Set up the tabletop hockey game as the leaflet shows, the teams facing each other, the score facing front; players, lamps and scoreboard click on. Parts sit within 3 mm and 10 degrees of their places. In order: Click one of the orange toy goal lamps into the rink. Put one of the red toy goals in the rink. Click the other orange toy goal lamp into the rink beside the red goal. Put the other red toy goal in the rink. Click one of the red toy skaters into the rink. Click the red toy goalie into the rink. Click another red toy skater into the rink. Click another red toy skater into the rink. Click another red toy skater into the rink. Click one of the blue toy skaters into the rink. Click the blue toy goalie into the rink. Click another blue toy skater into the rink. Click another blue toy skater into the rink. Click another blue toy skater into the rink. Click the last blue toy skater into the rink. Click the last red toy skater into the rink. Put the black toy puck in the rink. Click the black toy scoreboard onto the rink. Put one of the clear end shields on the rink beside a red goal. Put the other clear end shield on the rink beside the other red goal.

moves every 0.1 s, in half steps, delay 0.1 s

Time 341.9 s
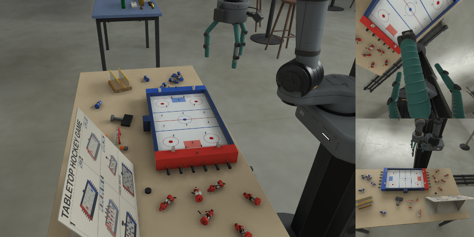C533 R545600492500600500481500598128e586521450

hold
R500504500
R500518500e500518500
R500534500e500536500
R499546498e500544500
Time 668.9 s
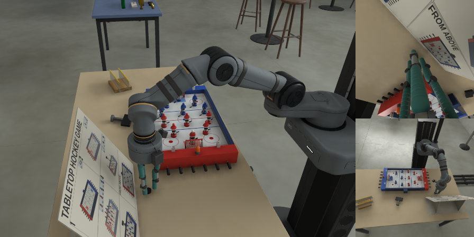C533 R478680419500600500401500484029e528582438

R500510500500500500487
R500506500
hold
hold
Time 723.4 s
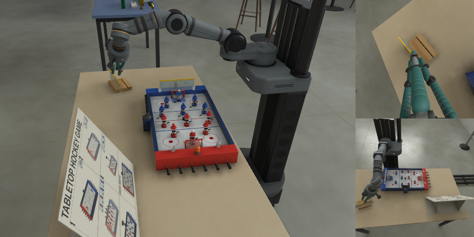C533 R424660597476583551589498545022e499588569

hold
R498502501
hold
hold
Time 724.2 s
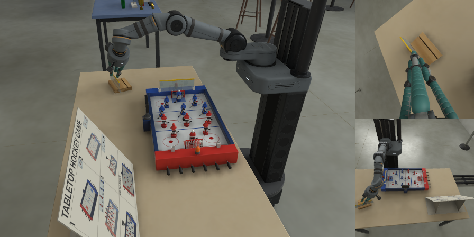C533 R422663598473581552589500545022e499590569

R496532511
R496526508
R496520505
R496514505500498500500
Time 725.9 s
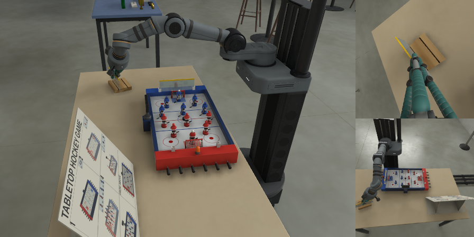C533 R421667601473581552589500546008e497593571

R500486500
hold
hold
hold
R510466487500498500500
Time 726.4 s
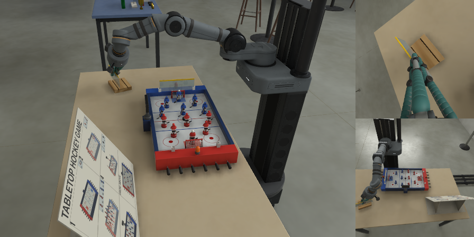C533 R421665601473581552589500546008e498591571

R520432473500494500500
R535416456500488500500
R543422445499482498500
R549432435500480497500
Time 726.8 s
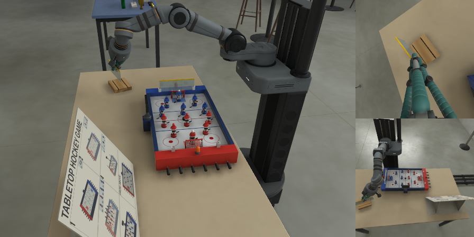C533 R425653595470581551586501551008e504579568

R555442431500480497500
R559450423502480499500
R563458420502480499500
R563466417500480497500
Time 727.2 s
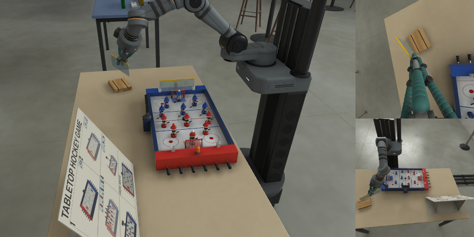C533 R435640580462581545577501564008e518562563

R563472417499480498500
R563476415499480498500
R565480413500478497500
R567482412500478497500
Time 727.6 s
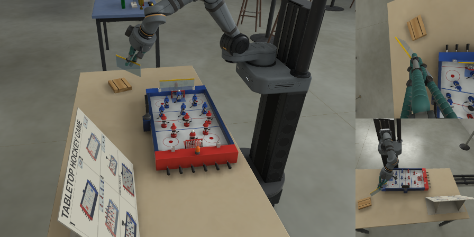C533 R449633561455581538566501576008e532553557

R567486412500480500500e548482484
R567488412500480500500e545486483
R565492416500478497500
R565494413500478497500
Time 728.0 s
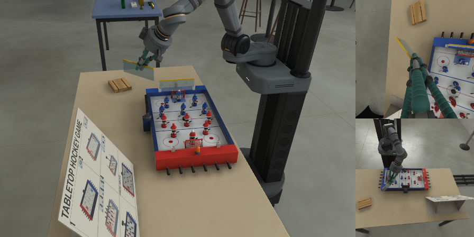C533 R462629541449580531552501585008e543549553

R567496412499480498500
R567498412500480500500
R567500412500478500500
R565502411500478500500
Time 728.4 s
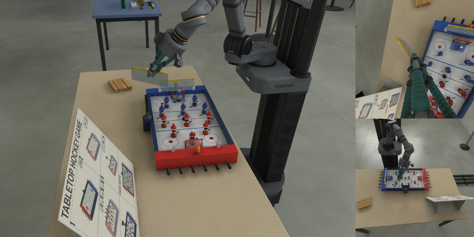C533 R476628522445581522538500593008e552547547

R565504413499478498500
R565508413499478498500
R567510412499478498500
R567512412500478500500
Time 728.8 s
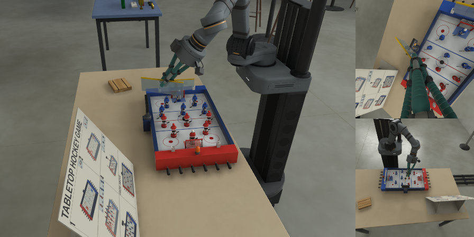C533 R490629502443581512522500598008e559547540

R565516413500478500500
R565522416500478500500
R565528416499478498500
R563534417499478498500
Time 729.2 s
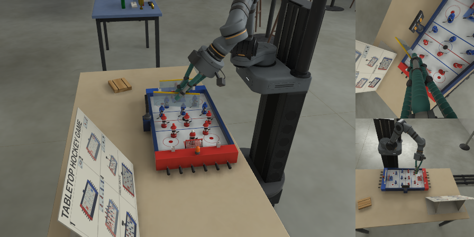C533 R504633483441581503506500600008e565549531

R561542421500478500500
R554554429498480501500
R544560439497484500500
R531560459499490498500
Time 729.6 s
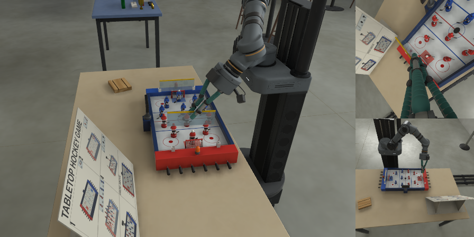C533 R516642465441581495490500600008e570554520

R518552477499494498500
R507536490
R502518499
R498506501
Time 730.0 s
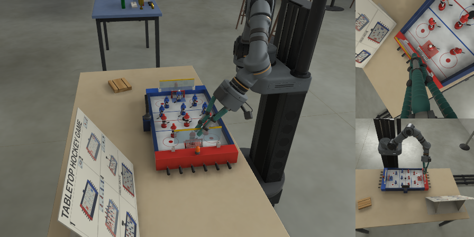C533 R521654458442581491485500599008e571559512

R498502501
hold
hold
hold
R496500498
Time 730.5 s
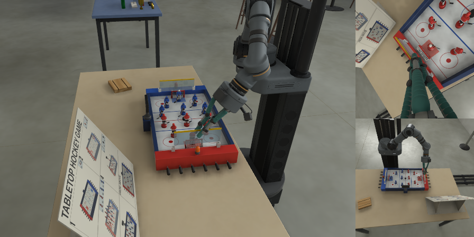C533 R521654458442581491485500599008e571559512

R494502495501500502500
R495504496
R499504498
R500506500
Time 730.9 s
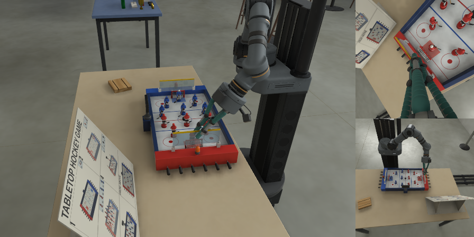C533 R520655458442581491485500599008e571560511

R500510500
R500512500
R500510500
R500510500
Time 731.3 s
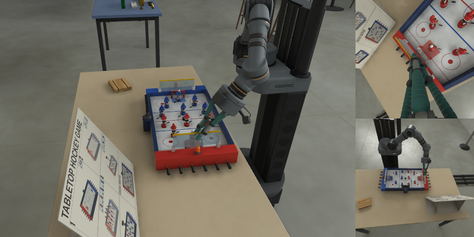C533 R520657458442581491485500599008e571561510

R500512500
R500510500
R500508500
R500506500
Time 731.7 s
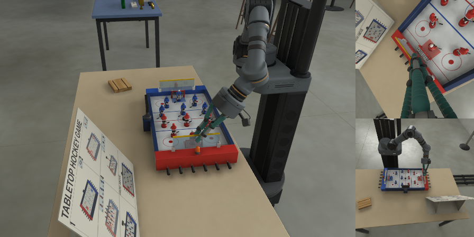C533 R520659458442581491485500599008e570562509

R500504500
R500504500
R500504500
hold
R500502500
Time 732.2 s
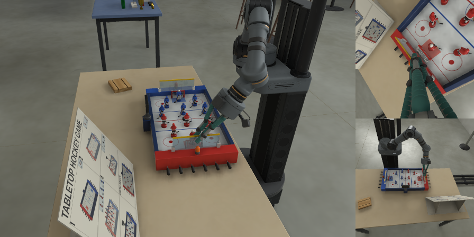C533 R520660458442581491485500599008e570563509

hold
hold
R500502500500500500512
hold
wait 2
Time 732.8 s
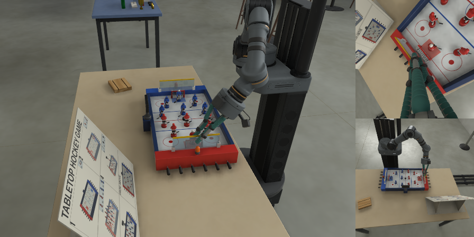C533 R520660458442581491485500599014e570563509

hold
hold
R508490501
R521474504
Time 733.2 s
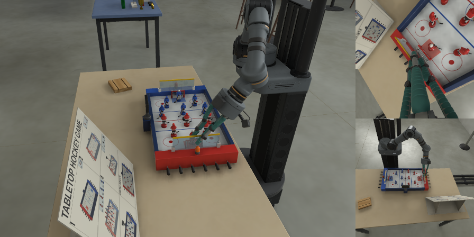C533 R520661458442581491485500599020e570563509

R530460507
R533452507
R532448506501500494540
R532444506503500488540
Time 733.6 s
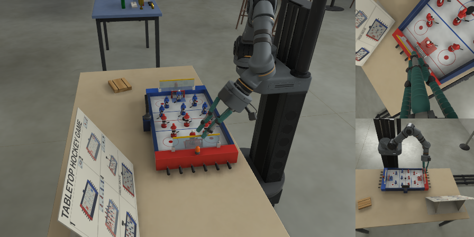C533 R525653459442581491485500599020e574558513

R529438508504502479540
R532432509507502472540
R536432508507500467540
R540436507507500467540
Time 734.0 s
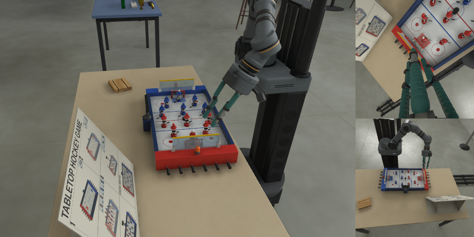C533 R532639460454588493485500599042e575552520

R535448506506500471540
R525464504504500479540
R514480502503500488500
R507492500
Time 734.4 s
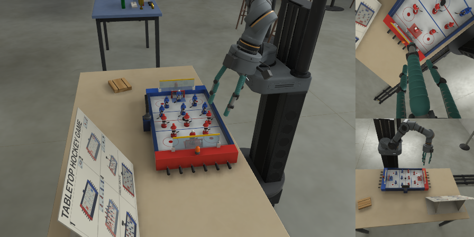C533 R540627461473596495485500599077e573551522

hold
hold
hold
hold
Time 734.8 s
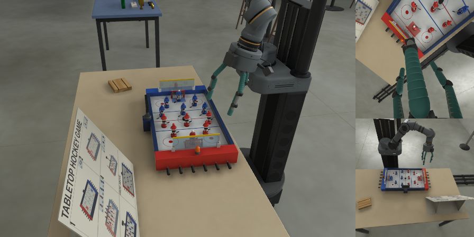C533 R541626461475597496485500599099e572551521

hold
hold
hold
hold
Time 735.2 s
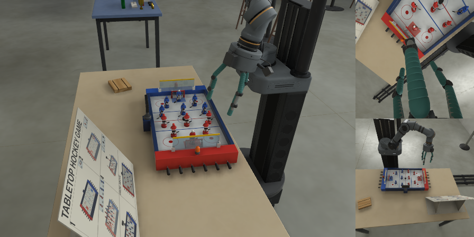C533 R541626461475597496485500599099e572551521

hold
hold
hold
hold
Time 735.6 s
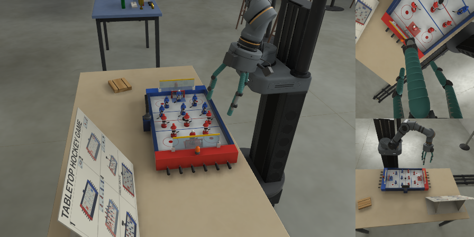C533 R541626461475597496485500599099e572551521

done
